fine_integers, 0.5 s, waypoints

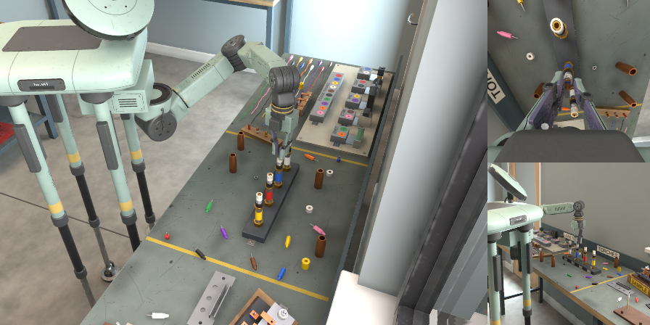R 620 -191 1024, 0 0 -100, -81 59 0, 18. Base. Camera 444 -1230 1854, 5 76 -64, 100 -6 0
61983,-19121,102392,-14233,28000,-66,1797,0,0,0

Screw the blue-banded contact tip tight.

62034,-19111,102394,-21670,22767,-5,700,4,0,0
